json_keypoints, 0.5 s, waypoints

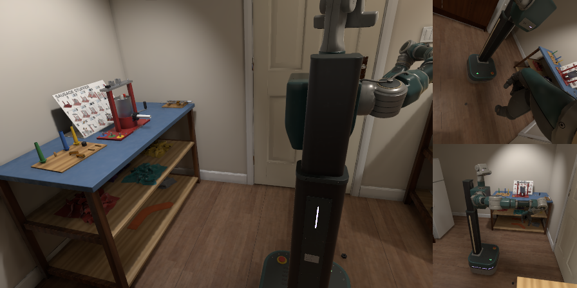R 532 -321 977, -1 1 -100, -77 64 2, 30, tips 15 16 125, 15 78 125, 6 44 74, -10 40 66, -21 39 60. Base. Camera -831 58 1349, 85 31 -43, 32 -95 -7
{"arm": {"points": [533.2, -322.3, 1097.2, 550.8, -337.0, 976.8, 512.6, -305.5, 977.6], "thumb": [14.8, 16.0, 124.5], "index": [15.1, 77.5, 125.2], "middle": [6.1, 43.6, 74.5], "ring": [-10.2, 40.3, 66.1], "little": [-21.2, 39.2, 59.9]}, "base": [0.0, 0.0, 0.000]}

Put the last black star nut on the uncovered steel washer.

{"arm": {"points": [532.5, -322.6, 971.2, 550.0, -337.3, 850.8, 512.0, -305.9, 851.6], "thumb": [14.9, 16.3, 124.2], "index": [14.9, 77.6, 125.0], "middle": [6.1, 43.9, 74.5], "ring": [-10.3, 40.2, 66.2], "little": [-20.9, 39.3, 60.0]}, "base": [0.1, 0.1, 0.001]}
